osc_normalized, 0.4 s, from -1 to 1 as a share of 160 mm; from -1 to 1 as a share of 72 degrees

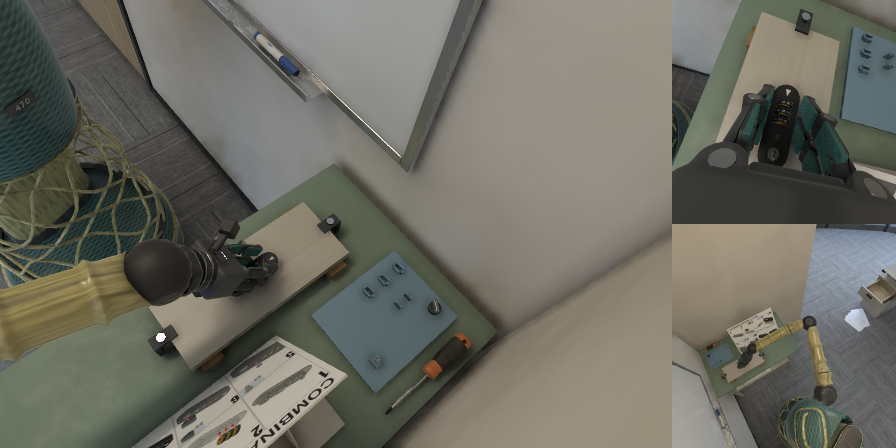R 749 -26 854, 21 58 -79, 94 -34 0, 35. Base. Camera 971 -269 1595, -17 46 -87, 87 49 10

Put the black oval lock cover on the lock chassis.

[-0.001, -0.001, -0.003, 0.003, -0.001, 0.000, 0.18, 0.000, 0.000, 0.000]
